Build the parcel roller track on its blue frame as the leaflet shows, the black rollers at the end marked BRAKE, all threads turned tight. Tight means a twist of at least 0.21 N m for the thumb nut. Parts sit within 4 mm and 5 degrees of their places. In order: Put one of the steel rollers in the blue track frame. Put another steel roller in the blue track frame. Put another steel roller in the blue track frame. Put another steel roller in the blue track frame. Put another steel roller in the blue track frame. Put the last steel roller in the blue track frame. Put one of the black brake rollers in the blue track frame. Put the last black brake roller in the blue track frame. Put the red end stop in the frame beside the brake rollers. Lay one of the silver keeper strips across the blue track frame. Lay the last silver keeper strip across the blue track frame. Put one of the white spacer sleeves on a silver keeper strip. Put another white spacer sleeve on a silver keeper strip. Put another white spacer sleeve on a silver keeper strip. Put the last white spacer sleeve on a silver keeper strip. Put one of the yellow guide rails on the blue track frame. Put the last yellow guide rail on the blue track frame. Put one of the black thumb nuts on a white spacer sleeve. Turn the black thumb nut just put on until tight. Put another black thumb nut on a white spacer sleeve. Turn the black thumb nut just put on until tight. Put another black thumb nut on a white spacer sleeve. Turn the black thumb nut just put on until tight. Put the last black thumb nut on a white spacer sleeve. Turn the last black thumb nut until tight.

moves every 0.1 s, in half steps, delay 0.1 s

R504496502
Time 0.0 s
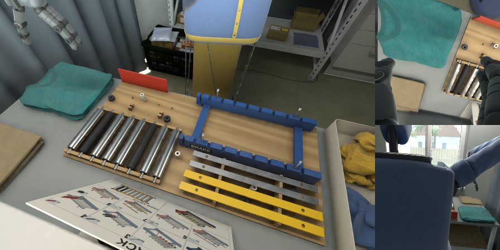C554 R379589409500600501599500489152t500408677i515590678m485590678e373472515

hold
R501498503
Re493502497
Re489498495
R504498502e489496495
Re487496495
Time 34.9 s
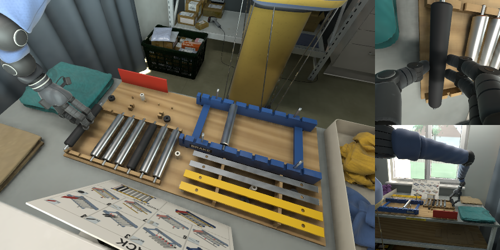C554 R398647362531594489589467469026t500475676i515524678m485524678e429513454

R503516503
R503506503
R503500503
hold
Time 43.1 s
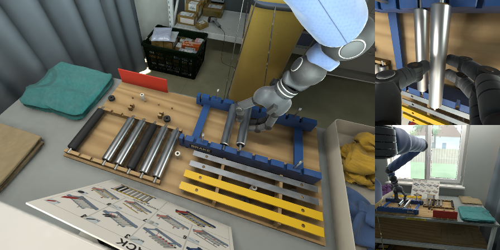C554 R552635355467594511589534469026t500476676i515524678m485524678e503486375

hold
R502498501
hold
hold
hold
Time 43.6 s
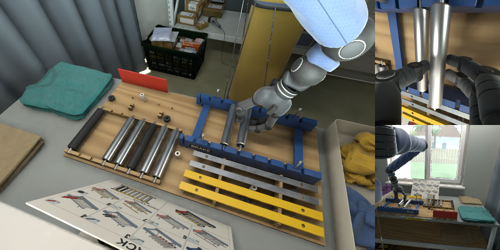C554 R552636354468594511589534469026t500476676i515524678m485524678e503486375

R504508502
R503520503
R503522503
R504520502
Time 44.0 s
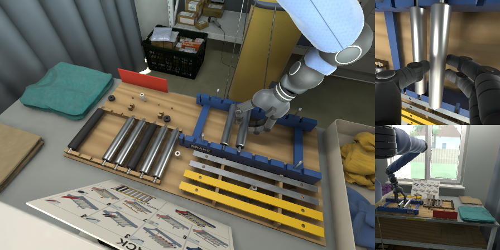C554 R552640355467594511589535469026t500476676i515524678m485524678e504489374

R504518502
R504514502
R504506502
hold
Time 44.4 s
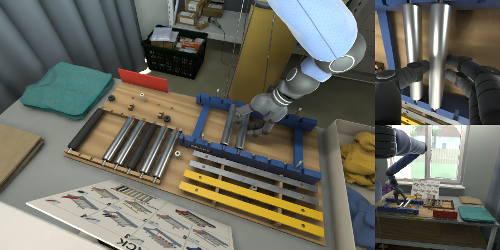C554 R552643355467594511589535469026t500476676i515524678m485524678e504492374

hold
R502498501t500515494i500488496m500488496
Rt500505498i500496499m500496499
Rt500499500i500501500m500501500
Rt500498500i500502500m500502500
Ri500502500m500502500
hold
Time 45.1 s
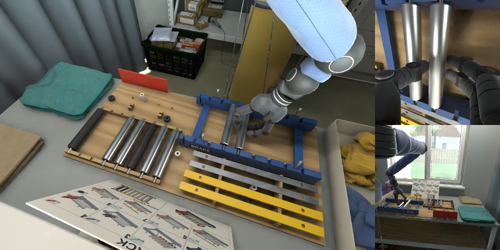C554 R552643355467594511589534469030t500473676i515526678m485526678e504492374

R504494502
R508478501
R507458499e498470504
R479438498e478452517
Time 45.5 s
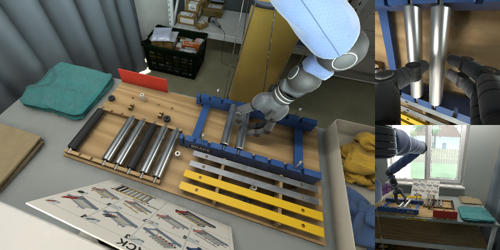C554 R553639354468594511589534469031t500473676i515526678m485526678e504489374

R449430498499500497500t500499500e444448535
R419450501497500492500e409460555
R402476502497500488500i500501500e391480569
R396492499495500485500e387494576
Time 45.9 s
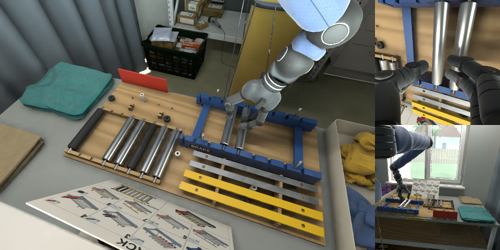C554 R537629354473596509590529469032t500472676i515526678m485526678e486479386

R397496498495500485500e386498584
R398496500495500485500e390504590
R400496501494500484500e397504595
R398496500494500484500e404504598
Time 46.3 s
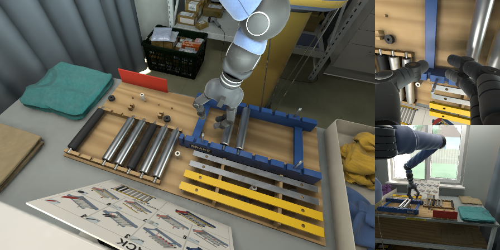C554 R514629353485599506593516468032t500472676i515527678m485526678e462478405

R396496499494500484500e416510595
R396496499494500484500
R398496500494500484500
R398498500494500484500e434534594
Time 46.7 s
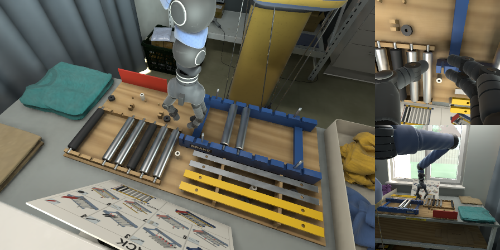C554 R490629353498600501595503468032t500472676i515527678m485526678e444481427

R399496498494500484500e434560600
R399496498493500486500e437582602
R395498501493500486500e455568585
R395498501495500485500
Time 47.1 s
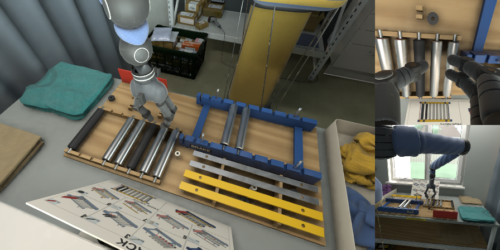C554 R467629353510599497594490468032t500472676i515527678m485526678e431494449

R398496500494500484500
R399494498494500484500
R397498502495502487500e490512524
R400498499495502487500e493510512
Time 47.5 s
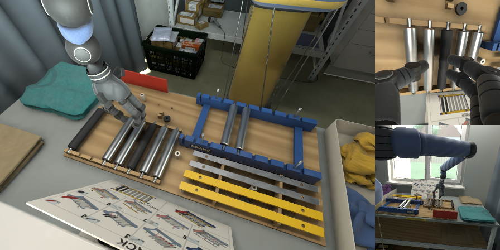C554 R446629353521598493592478468032t500472676i515527678m485526678e428497457

R405498499495500487500e498516499
R426500501496500490500e501516492
R450496501496500494500e502510490
R478496501e499506491
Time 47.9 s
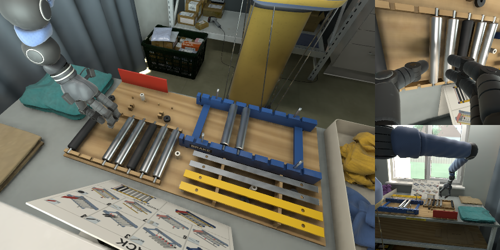C554 R426629352531594490589467469032t500472676i515527678m485526678e427499459

R497496501498500499500
hold
R504496502
R504500502
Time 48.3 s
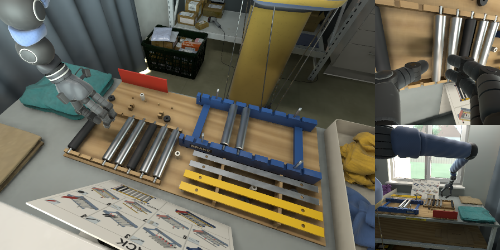C554 R425629352532594489589466470032t500472676i515527678m485526678e427499459

R509514499
R517534496
R524558495
R526572494
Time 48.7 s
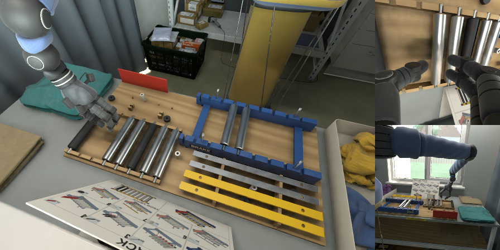C554 R428635351532594489589467470032t500472676i515527678m485526678e428501458

R524564495
R521546496e509524473
R516532498e509516478
R512522498e509518484
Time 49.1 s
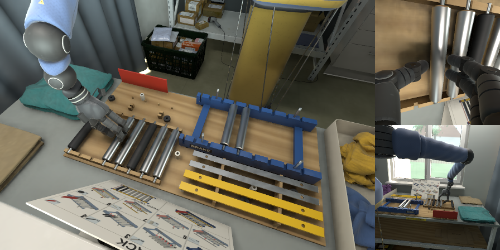C554 R432650350532594489589467470032t500472676i515527678m485526678e430508452

R508510501e505516489
Re502510490
hold
Rt500503500i500496500m500496500
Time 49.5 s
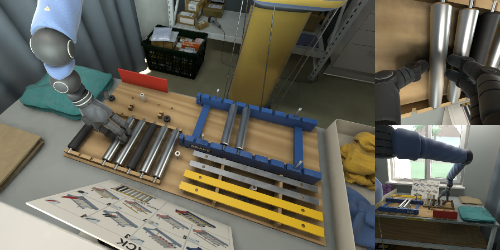C554 R433651350531594489589467470032t500472676i515527678m485526678e430509451

Rm500495500
R502498501t500504500i500496500m500495500
Rt500502499i500498499m500497499
Rt500511497i500492498m500491497
Rt500518493i500486495m500485494
Rt500521492i500484495m500483494
Rt500521492i500483494m500482494
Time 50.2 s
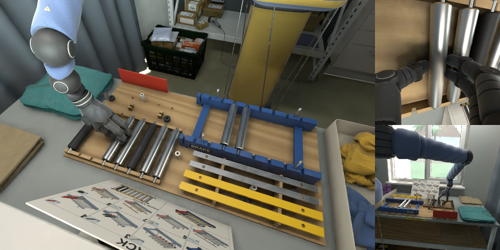C554 R433651350531594489589467470025t500476676i515524677m485524678e430510451

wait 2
R504474502
R506450502
R514422502
R525400502
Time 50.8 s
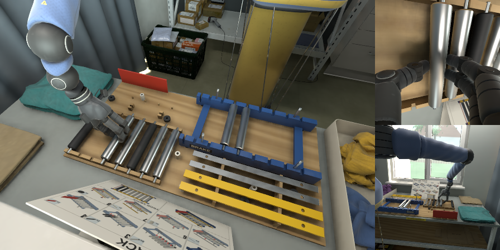C554 R433647350531594489589467470025t500475676i515524677m485523678e429507453

R536394502502500501500
R545400502503500503500e498460510
R567420500504500506500e503464499
R587440500504500510500e507472488
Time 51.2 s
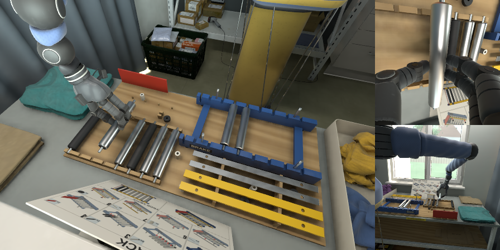C554 R442624350529595489590469469025t500475676i515523677m485523678e427496460

R601466502505500513500e511482474
R608482500506500516500e512486462
R610494501506500516500e518490447
R610498501507498514500e524490438
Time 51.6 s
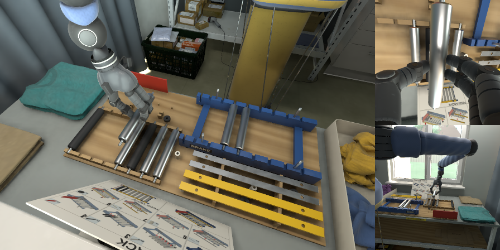C554 R464618350518598493593481468025t500475676i515524677m485523678e429492453

R610498503507498514500e528492434
R608494502506500516500e533490427
R608492502506500516500e541488418
R610494501506500516500e552488407
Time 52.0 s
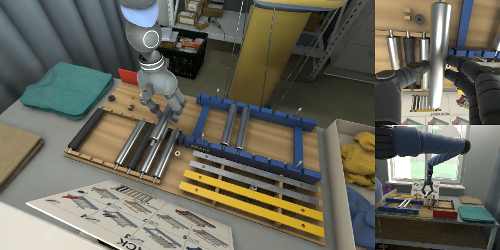C554 R487618350506600498594494467025t500475676i515524677m485523678e437489437

R610496501506500516500e558490405
R610496503506500518500e565488402
R610496503506500518500
R610496503506500516500
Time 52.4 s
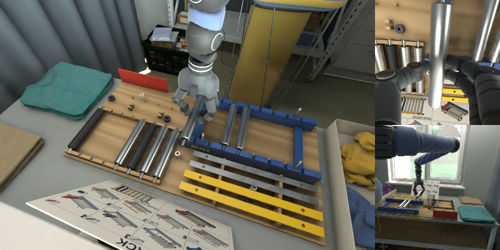C554 R511618350492600502594508467025t500475676i515524677m485523678e452486415

R608496502506500516500e596496397
R610498503506500516500e606496397
R610498501506500516500
R608500502506498516500
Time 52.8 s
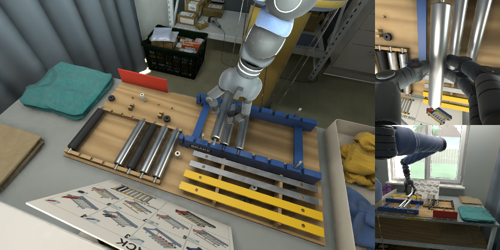C554 R534618350480598507592521468025t500475676i515524677m485523678e475484392

R605512503506498516500
R601528502505500513500e621522423
R586552502502500510500e626502434
R568566503502500505500e620488447
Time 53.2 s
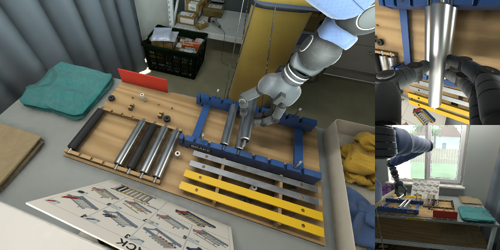C554 R557623350469595511589533470025t500475676i515524677m485523678e502487375

R544558503e588486466
R523540501498500499500e558486481
R510518502
hold
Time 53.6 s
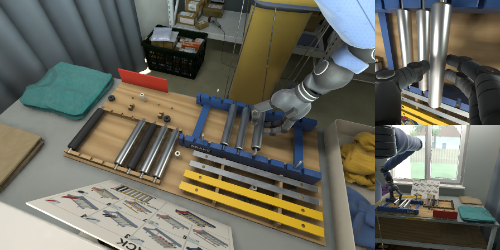C554 R565635350467594511589535470025t500475676i515524677m485523678e517484370

hold
hold
R504508502
R504520502
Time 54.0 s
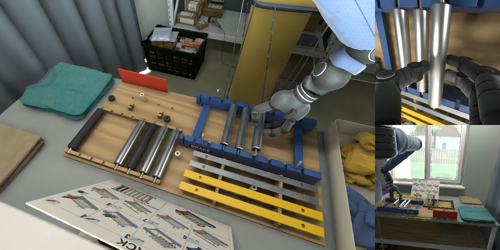C554 R565636350468594511589534470025t500475676i515524677m485523678e517485370

R502524501
R502520501
R503518503
R503514503
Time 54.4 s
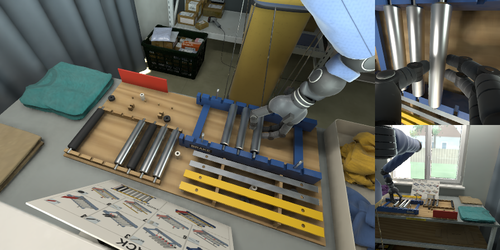C554 R565641350468594511589534470025t500475676i515524677m485523678e518489369

R502506501
hold
hold
hold
hold
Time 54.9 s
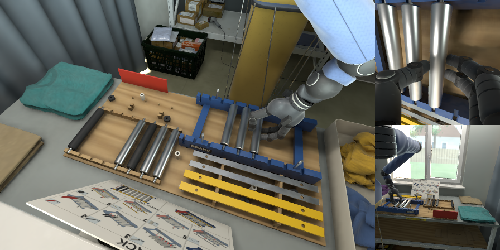C554 R565643350468594511589534470025t500475676i515524677m485523678e518490369

R502498501t500510497i500492498m500491498
Rt500499500i500499500m500499500
Rt500499500i500501500m500501500
Rt500498500i500502500m500502500
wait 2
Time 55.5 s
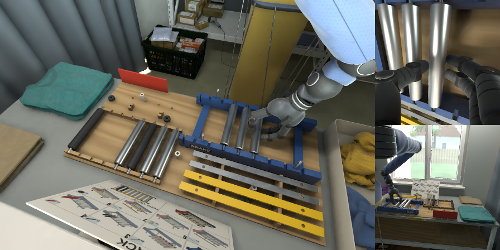C554 R565643350468594511589534470030t500473676i515525678m485525678e518490369

R506486500t500501500
R512464498e511472500
R503438499m500501500e497454507
R480416500t500499500i500501500e470440520
